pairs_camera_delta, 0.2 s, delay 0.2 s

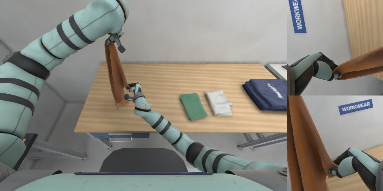R -88 -54 625, -73 -18 66, 51 -78 36, 0, tips 13 30 105, 17 43 106, 3 39 106. L -146 -230 453, -65 21 73, -44 68 -59, 0, tips 13 -31 106, 19 -42 106, 4 -41 106. Base. Head 0 53. Camera 1531, 0 -60 -80

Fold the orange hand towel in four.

R: position x=+7 y=-5 z=-6 rotation rx=+0.2 ry=+1.1 rz=-1.1 grip=+1 thumb thumb_x=+2 thumb_y=+17 thumb_z=-7 index index_x=-1 index_y=-11 index_z=-5 middle middle_x=+1 middle_y=-6 middle_z=-3 | L: position x=-1 y=-4 z=-5 rotation rx=+0.7 ry=+0.8 rz=-0.6 thumb thumb_x=+1 thumb_y=-19 thumb_z=-7 index index_x=-3 index_y=+13 index_z=-6 middle middle_x=+0 middle_y=+5 middle_z=-3 | base forward=+0 left=+0 turn_left=+0.0
